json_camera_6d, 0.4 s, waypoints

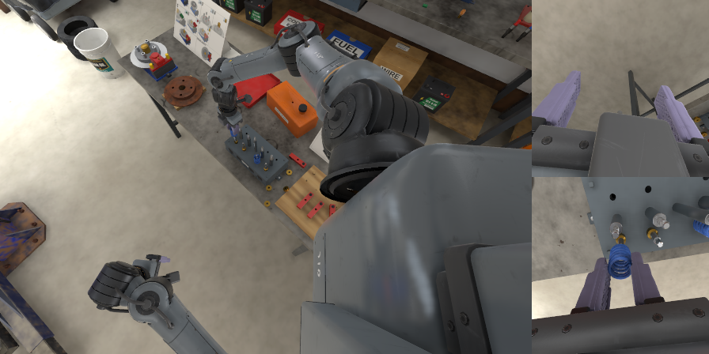R -140 -206 988, 0 38 93, 70 66 -27, 28. L -301 291 657, 0 38 93, 9 -92 37, 94. Base. Head -85 68. Camera 1020, 0 -38 -93
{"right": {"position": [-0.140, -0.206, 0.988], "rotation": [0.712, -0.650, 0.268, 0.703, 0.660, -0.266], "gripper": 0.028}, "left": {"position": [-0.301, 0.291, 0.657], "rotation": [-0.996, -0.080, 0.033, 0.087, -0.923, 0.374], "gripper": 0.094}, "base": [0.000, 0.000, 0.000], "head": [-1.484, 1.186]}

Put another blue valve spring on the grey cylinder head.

{"right": {"position": [-0.140, -0.187, 1.032], "rotation": [0.713, -0.650, 0.264, 0.702, 0.661, -0.267], "gripper": 0.000}, "left": {"position": [-0.301, 0.291, 0.657], "rotation": [-0.996, -0.080, 0.033, 0.087, -0.923, 0.374], "gripper": 0.094}, "base": [0.000, 0.000, 0.000], "head": [-1.483, 1.186]}
